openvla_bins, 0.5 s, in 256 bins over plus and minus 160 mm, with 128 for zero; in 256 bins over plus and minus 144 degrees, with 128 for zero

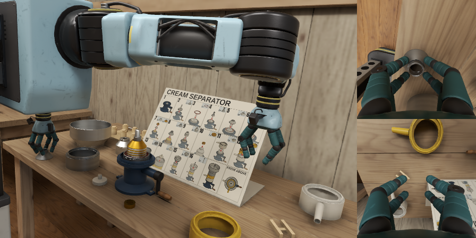R 221 99 742, -9 97 23, -78 -21 59, 37, tips 19 -26 132, 19 27 131, -19 26 131, -19 -25 131. L -576 132 1159, -9 97 22, 40 -17 90, 28, tips 19 22 131, 19 -22 131, -19 -22 131, -19 21 131. Base. Camera 473, 9 -97 -22

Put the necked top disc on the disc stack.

128 128 128 128 128 128 84 128 128 128 128 128 128 128 128 128 128 128 128 128 128 128 128 128 128 28 128 120 128 128 135 128 128 135 128 128 121 128 128 128 128
